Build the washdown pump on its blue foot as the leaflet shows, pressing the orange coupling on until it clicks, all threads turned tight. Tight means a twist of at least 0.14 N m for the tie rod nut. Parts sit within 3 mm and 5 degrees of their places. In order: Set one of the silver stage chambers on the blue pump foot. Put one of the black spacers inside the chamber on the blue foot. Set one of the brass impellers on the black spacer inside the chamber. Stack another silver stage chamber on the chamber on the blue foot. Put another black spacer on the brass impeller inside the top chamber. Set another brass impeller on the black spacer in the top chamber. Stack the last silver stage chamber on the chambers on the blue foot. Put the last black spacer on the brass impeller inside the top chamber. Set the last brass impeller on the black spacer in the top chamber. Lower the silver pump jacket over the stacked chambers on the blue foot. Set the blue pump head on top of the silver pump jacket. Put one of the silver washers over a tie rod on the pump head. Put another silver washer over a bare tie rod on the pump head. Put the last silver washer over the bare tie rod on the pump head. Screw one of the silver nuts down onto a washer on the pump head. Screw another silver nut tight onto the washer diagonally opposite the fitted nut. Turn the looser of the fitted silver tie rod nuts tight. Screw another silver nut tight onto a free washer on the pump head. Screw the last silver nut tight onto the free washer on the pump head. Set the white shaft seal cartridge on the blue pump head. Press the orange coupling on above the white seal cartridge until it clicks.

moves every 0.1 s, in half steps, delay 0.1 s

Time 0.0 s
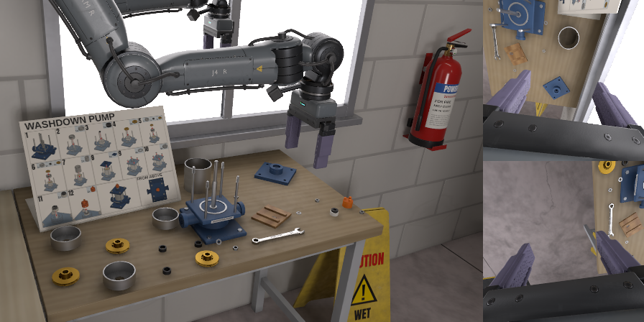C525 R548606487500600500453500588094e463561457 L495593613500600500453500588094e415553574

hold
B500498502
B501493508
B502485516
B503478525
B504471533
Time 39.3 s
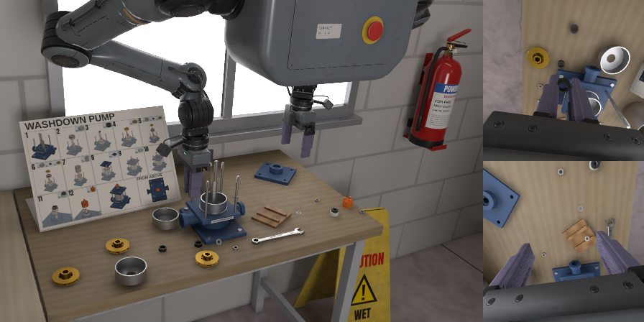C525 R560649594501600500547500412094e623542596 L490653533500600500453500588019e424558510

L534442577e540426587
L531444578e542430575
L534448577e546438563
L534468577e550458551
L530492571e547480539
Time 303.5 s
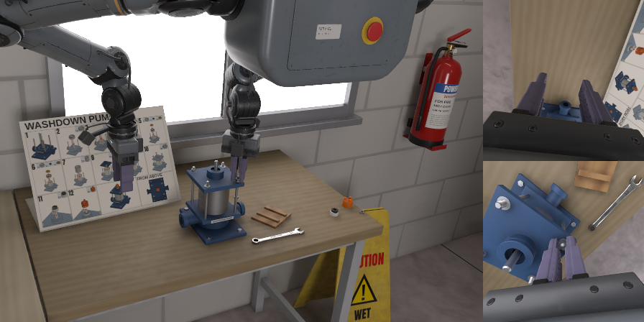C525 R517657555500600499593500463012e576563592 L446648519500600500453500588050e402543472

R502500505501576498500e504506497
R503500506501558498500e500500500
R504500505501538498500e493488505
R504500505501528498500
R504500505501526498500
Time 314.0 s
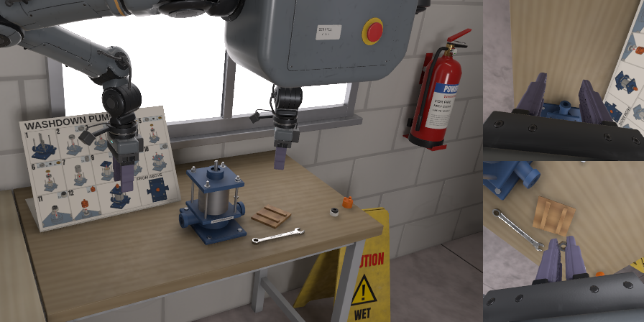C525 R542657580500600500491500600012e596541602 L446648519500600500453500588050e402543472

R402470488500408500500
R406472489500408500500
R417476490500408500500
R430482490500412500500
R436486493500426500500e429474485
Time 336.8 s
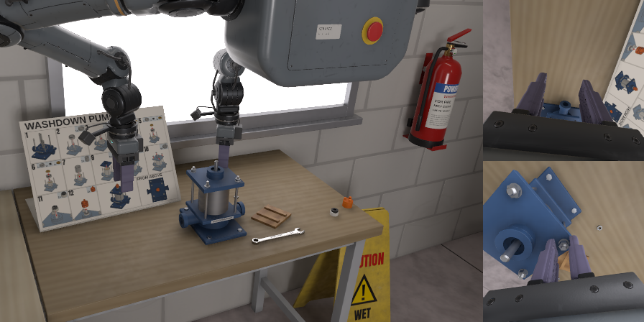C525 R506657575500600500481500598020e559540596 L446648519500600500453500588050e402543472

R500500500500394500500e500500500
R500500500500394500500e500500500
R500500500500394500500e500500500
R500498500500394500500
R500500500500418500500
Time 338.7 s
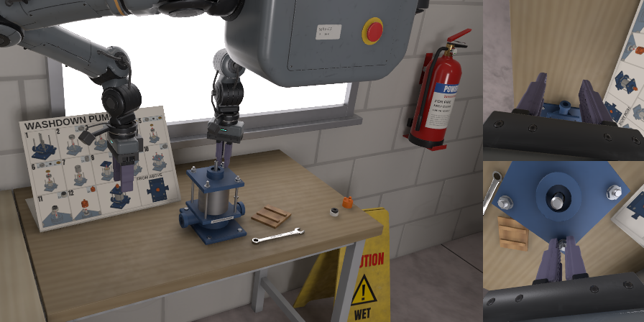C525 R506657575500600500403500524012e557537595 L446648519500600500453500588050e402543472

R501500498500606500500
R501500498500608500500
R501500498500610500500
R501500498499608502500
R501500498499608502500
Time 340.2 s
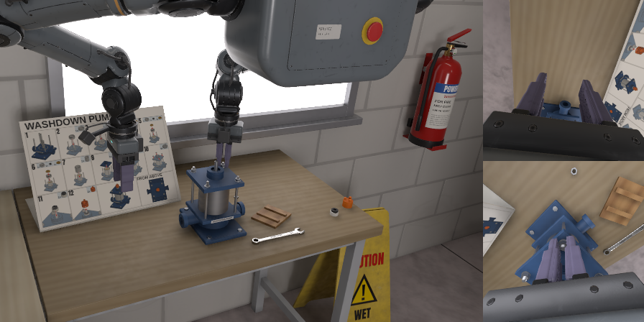C525 R506657575500600500596500471012e573563591 L446648519500600500453500588050e402543472

R501500498500608500500e500498500
R501500498500608500500e501502498
R501500498500608500500e500502500
R501500498500608500500e499498502
R501500498500608500500e500500500
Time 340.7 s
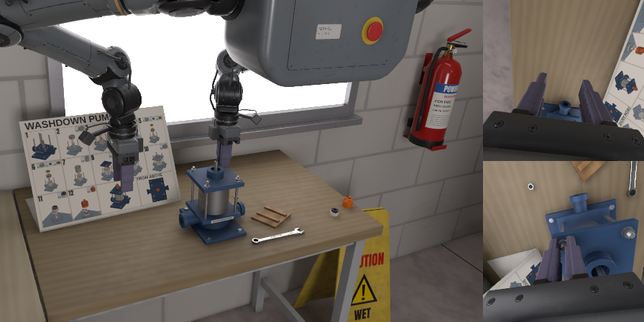C525 R506657575500600500535500406012e573563591 L446648519500600500453500588050e402543472

R501500498500610500500e499496502
R500500500500610500500
R500500500500608500500e502500501
R500500500499600502500
R500500500500562500500e504504497
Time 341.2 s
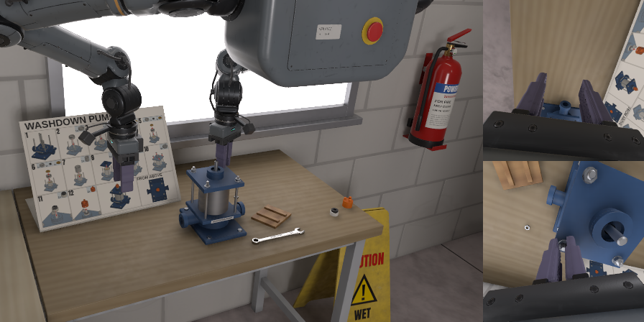C525 R506657575500600500431500428012e573564591 L446648519500600500453500588050e402543472

R500500500500522500500
hold
hold
R500500500500500500510
R500500500500500500509
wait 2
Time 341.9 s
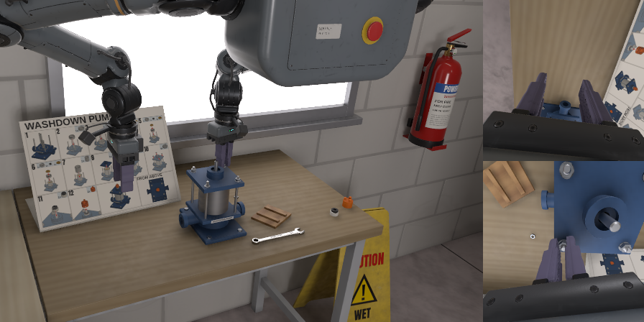C525 R506657575500600500424500435015e573564590 L446648519500600500453500588050e402543472

hold
hold
R500500500500476500500
R500500500500434500500
R500500500500404500500
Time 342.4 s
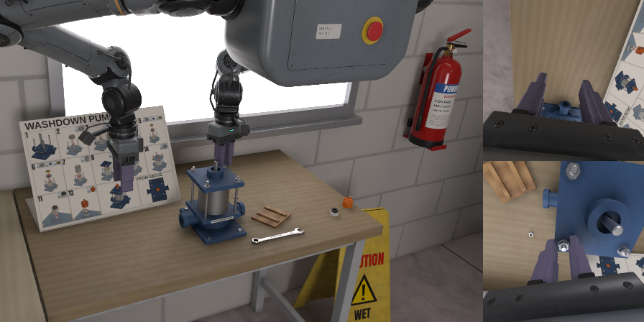C525 R506657575500600500441500419021e573562591 L446648519500600500453500588050e402543472

R500500500500394500500e484468514
R498498499500394500500
R500498500500394500500
R500500500500394500500
R500500500500394500500e484468509
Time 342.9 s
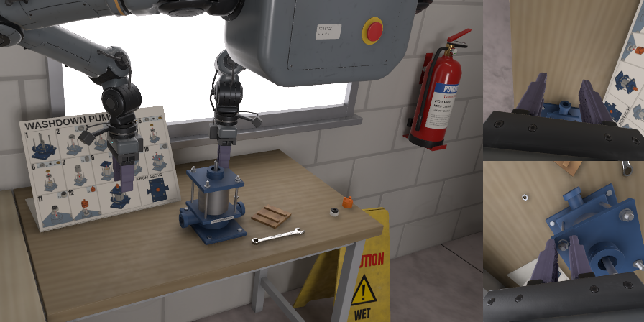C525 R506657575500600500528500404021e570556594 L446648519500600500453500588050e402543472

R500500500500396500500
R500500500500394500500
R500500500498394499500
R500500500500394500500e478466504
R500500500500394500500
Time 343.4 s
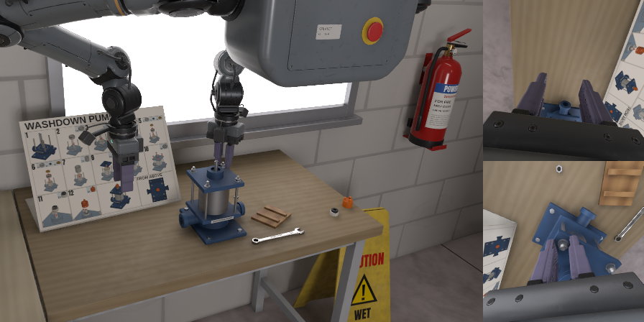C525 R506657575500600500596500472021e565548595 L446648519500600500453500588050e402543472

R500498500500394500500
R500500500500396500500
R500500500500396500500e485480499
R500500500500394500500e496494500
R500500500500394500500e500500500
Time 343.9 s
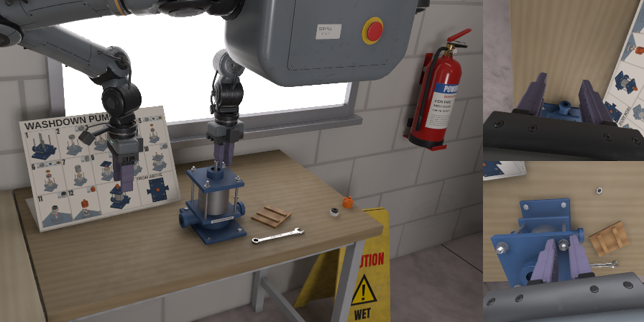C525 R506657575500600500568500573021e559540596 L446648519500600500453500588050e402543472

R500500500500394500500e500498500
R500498500500394500500e500500500
R500500500500394500500e500502500
R500500500500394500500e500500500
R500500500500394500500e500500500
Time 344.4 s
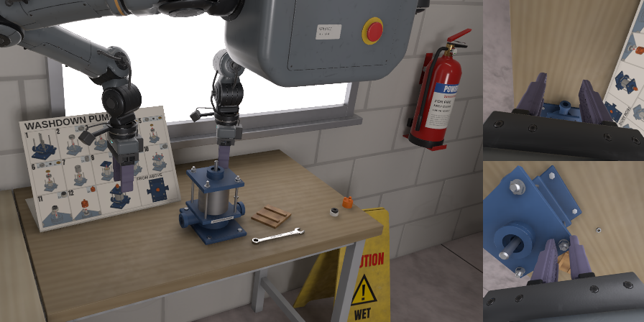C525 R506657575500600500484500599021e559540596 L446648519500600500453500588050e402543472

R500500500500396500500e500500500
R500500500500396500500e500498500
R500500500500394500500e500500500
R500500500500418500500
R500500500500460500500
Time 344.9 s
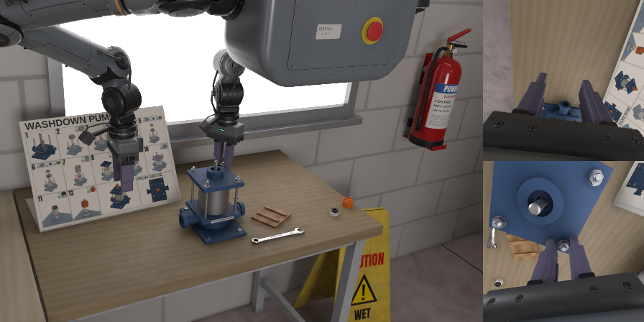C525 R506657575500600500409500542021e559540596 L446648519500600500453500588050e402543472

hold
hold
R500500500500502500487
hold
hold
hold
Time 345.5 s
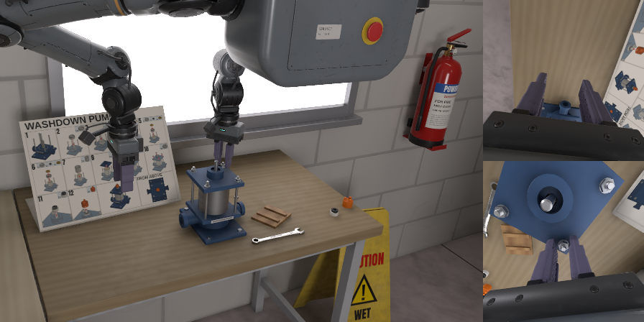C525 R506657575500600500406500533021e558539596 L446648519500600500453500588050e402543472

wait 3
R500500500500500500495
hold
hold
R500500500500542500500
R500500500500584500500
R500500500500596500500
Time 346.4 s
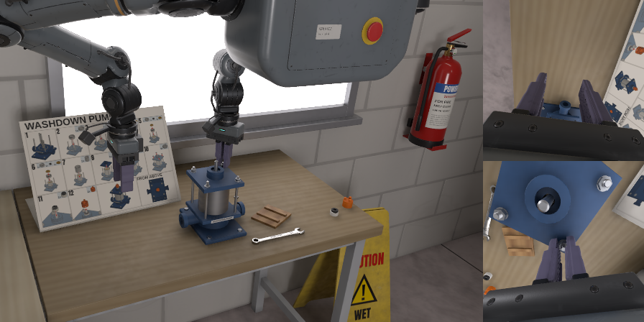C525 R506657575500600500415500553012e560542596 L446648519500600500453500588050e402543472

R500500500500598500500
R501500498500598500500
R501500498499598502500
R501500498499600502500
R501500498500600500500
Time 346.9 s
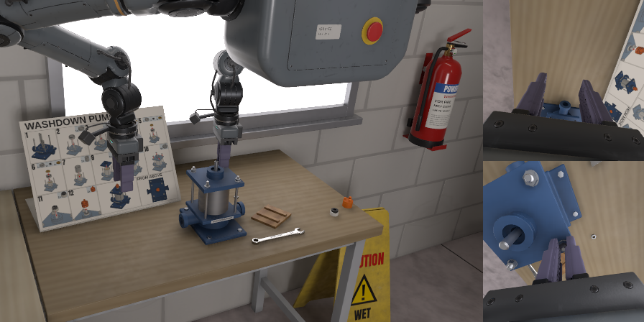C525 R506657575500600500492500600012e567550595 L446648519500600500453500588050e402543472

R501500498500598500500
R501500498500592500500
R501500498500570500500
R501500498500546500500
R501500498500534500500
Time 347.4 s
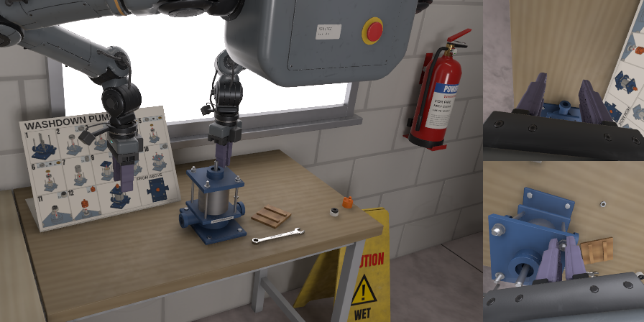C525 R506657575500600501563499578012e570556594 L446648519500600500453500588050e402543472

R501500498500532500500
R501500498500532500500
R501500498500536500500
R501500498500560500500
R501500498499584502500
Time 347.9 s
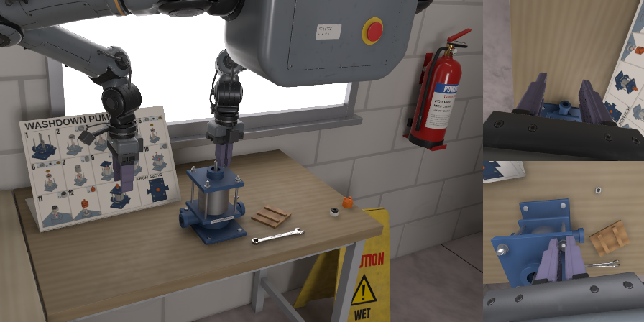C525 R506657576500600501588499548012e571560592 L446648519500600500453500588050e402543472

R501500498499586502500
R501500498498580499500e506514494
R501500498498578499500e497498501
R501500498500576500500
R501500498500576500500e502498501
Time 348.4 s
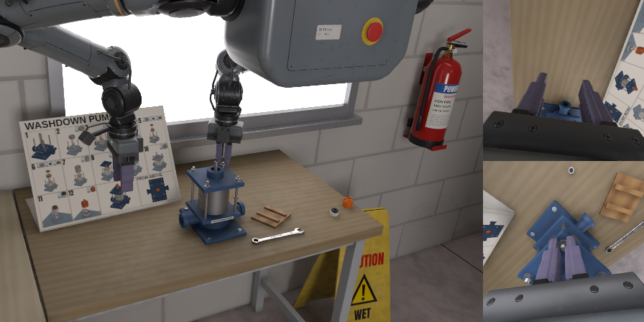C525 R506657576500600500596500472012e573563591 L446648519500600500453500588050e402543472

R501500498500576500500e499496502
R501500498500576500500
R501500498500576500500e500500500
R501500498500576500500
R501500498500576500500e499496502
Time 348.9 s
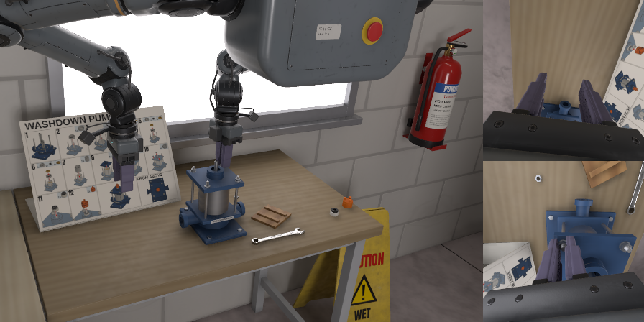C525 R506657575500600500553500415012e573564590 L446648519500600500453500588050e402543472

R501500498500576500500e498494504
R500500500500576500500
R500500500500578500500e503502499
R500500500500496500500e500500500
hold
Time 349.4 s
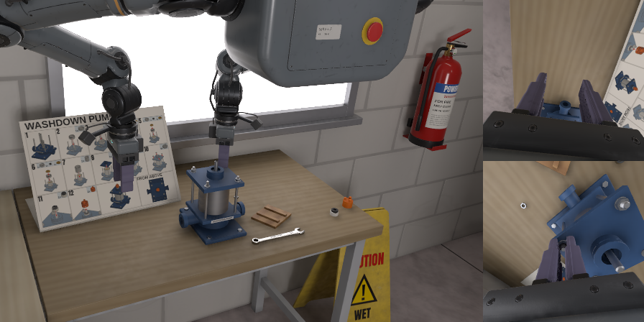C525 R506657575500600500492500400012e573563591 L446648519500600500453500588050e402543472

hold
L500500500
hold
hold
R500500500500510500500
R501500498500524500500e502498501
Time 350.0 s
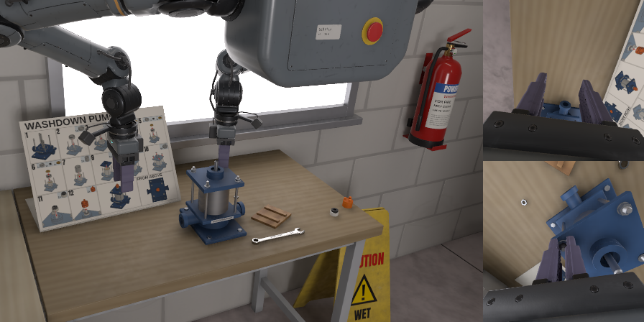C525 R506657575500600500504500400012e573564590 L446648519500600500453500588050e402543472

R501502498499542502500e500492504
R501502498499558502500
R501502498500548500500
R500502500500524500500
hold
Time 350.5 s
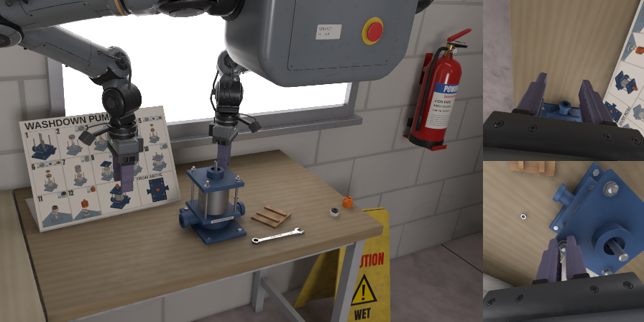C525 R506657575500600500471500404013e574564591 L446648519500600500453500588050e402543472

hold
R498502499500502500510
R498502499500502500508
hold
hold
R500500500
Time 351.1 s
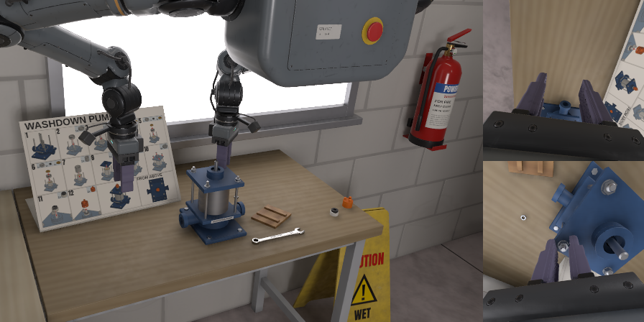C525 R506658575500600500470500405023e574564590 L446648519500600500453500588050e402543472

hold
hold
hold
R500484500e494480511
R501468503500500500507e493460521
R508452518e502452526
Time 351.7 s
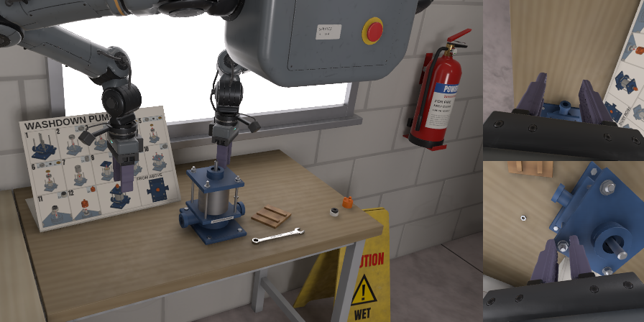C525 R506655575500600500470500405021e573560593 L446648519500600500453500588050e402543472

R517450532500498500500e516458525
R523480546500486500500e525472518
R528518554498474499500
R531546557498472499500
R529560556500474500500
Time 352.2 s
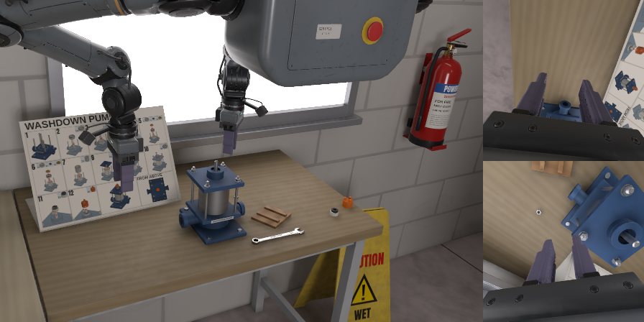C525 R512651586500600500482500402028e579554597 L446648519500600500453500588050e402543472

R525572550502476501500
R520578543502480501500
R517586532500488500500
R513588523
R509584514e475536475
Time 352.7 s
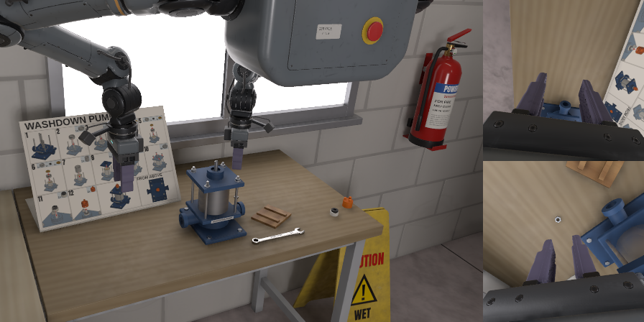C525 R518673598500600499499499400028e578562592 L446648519500600500453500588050e402543472

R502576508e468534474
R498556504
R500536500
R500516500
hold
